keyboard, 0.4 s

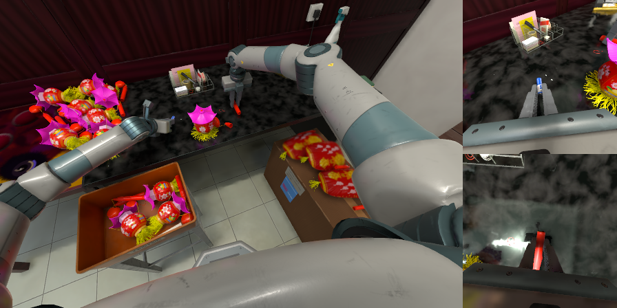R 19 595 730, -4 99 14, 95 0 31, 20. L -292 593 602, 12 62 78, 99 0 -16, 13. Camera 613, 0 82 57, 100 0 0

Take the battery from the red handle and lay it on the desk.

R> a1 w1 x6 L> x5
